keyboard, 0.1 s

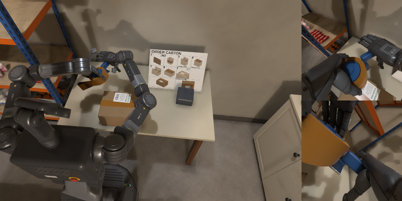R -282 952 946, -19 94 29, -89 -29 36, 96, tips 17 -36 107, 21 130 107, 4 130 108, -13 131 105, -31 125 83. L -312 899 815, 49 85 17, 71 -28 -65, 96, tips 15 6 124, 21 -114 119, 3 -111 123, -13 -107 122, -28 -104 102. Base. Camera 2047, 0 82 57, 100 0 0

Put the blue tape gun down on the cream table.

R> d2 r9 s3 L> x8
